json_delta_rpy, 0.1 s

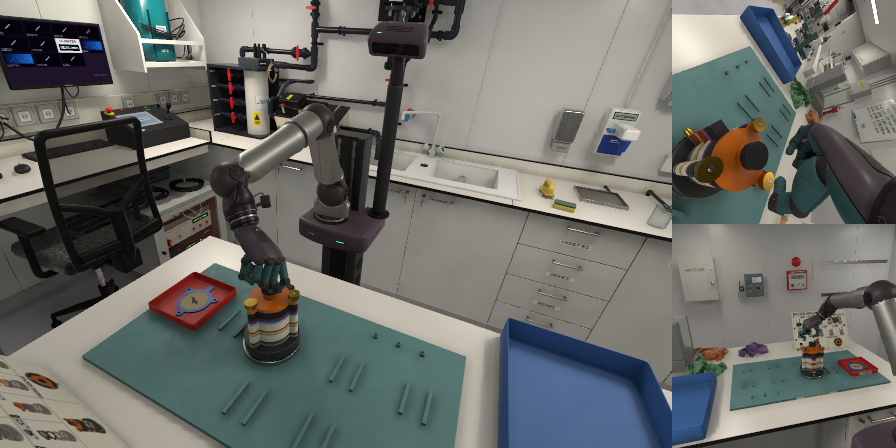R 665 126 208, 35 -2 -94, 2 100 -1, 20, tips 17 22 106, 17 72 108, 7 43 74, -10 40 66, -21 39 60. Base. Camera 1087 473 661, -81 -35 -47, -43 90 6

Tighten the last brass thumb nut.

{"arm": {"position": {"x": 3.9, "y": -3.1, "z": -2.5}, "rotation": {"roll": 0.0, "pitch": 0.1, "yaw": 7.5}, "grip": 0.22}}
